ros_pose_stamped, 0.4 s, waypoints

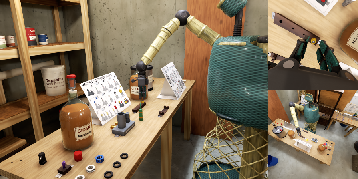R 643 196 84, -1 0 -100, 49 -87 0, 36. Base. Camera -308 1374 564, 64 -72 -27, -76 -65 -4
pose: {position: {x: 0.6427, y: 0.1959, z: 0.0842}, orientation: {x: 0.967, y: 0.256, z: -0.004, w: 0.001}}
gripper: {position: 0.0358}
base: {forward: 0.0000, left: 0.0000, turn_left: 0.000}

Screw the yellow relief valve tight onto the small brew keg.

pose: {position: {x: 0.6448, y: 0.1952, z: 0.0448}, orientation: {x: 0.967, y: 0.255, z: -0.002, w: 0.001}}
